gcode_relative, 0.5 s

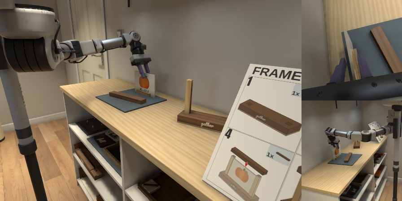R 664 420 120, 21 -44 -87, -91 -41 0, 29. Base. Camera 395 -586 327, 27 91 -32, 96 -28 0

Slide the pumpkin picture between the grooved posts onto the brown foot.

G91 G1 X0.0 Y0.0 Z0.0 A0.0 B0.0 C0.0 S0.1
